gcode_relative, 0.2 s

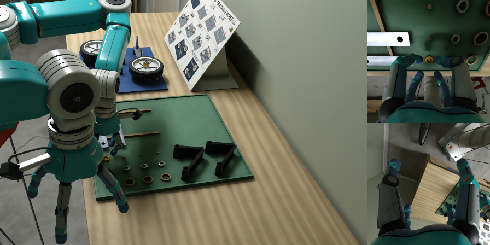R 460 -210 1174, -1 0 -100, -7 100 0, 126, tips 0 -73 123, 72 0 123, 0 72 123, -72 0 123. L 351 203 902, 0 1 -100, 95 -32 -1, 36, tips 0 25 123, 24 0 123, 0 -24 123, -24 0 123. Base. Camera 666 -617 1677, -10 79 -61, 98 19 9

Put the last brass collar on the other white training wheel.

T2 G91 G1 X0.4 Y-0.1 Z-3.2 A-0.3 B-0.1 C0.0 S35.5
